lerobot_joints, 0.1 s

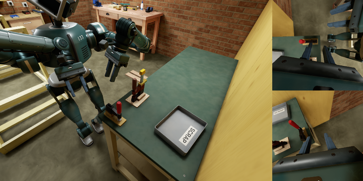R joints 133 30 -110 138 -102 81 115, 385 -107 185, 66 -9 -75, -13 -99 1, 44. L joints 90 24 -59 93 102 -99 155, 442 20 238, -5 -41 -91, -99 13 -1, 36. Torso joints 289. Base. Camera 845 -235 568, -52 55 -66, 70 71 4
{"right_j1.pos": 133.4, "right_j2.pos": 29.9, "right_j3.pos": -110.1, "right_j4.pos": 138.5, "right_j5.pos": -101.8, "right_j6.pos": 81.0, "right_j7.pos": 114.7, "right_grip.pos": 40, "left_j1.pos": 89.5, "left_j2.pos": 23.9, "left_j3.pos": -58.7, "left_j4.pos": 92.7, "left_j5.pos": 102.3, "left_j6.pos": -98.8, "left_j7.pos": 155.2, "left_grip.pos": 33, "t1.pos": 289.4, "forward.pos": 0.0, "left.pos": 0.0, "turn_left.pos": 0.0}

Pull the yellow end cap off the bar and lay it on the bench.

{"right_j1.pos": 133.5, "right_j2.pos": 30.1, "right_j3.pos": -110.1, "right_j4.pos": 138.6, "right_j5.pos": -101.9, "right_j6.pos": 81.0, "right_j7.pos": 114.7, "right_grip.pos": 40, "left_j1.pos": 89.6, "left_j2.pos": 23.8, "left_j3.pos": -58.7, "left_j4.pos": 92.7, "left_j5.pos": 102.3, "left_j6.pos": -98.9, "left_j7.pos": 155.3, "left_grip.pos": 33, "t1.pos": 289.5, "forward.pos": 14.6, "left.pos": 31.3, "turn_left.pos": 5.2}
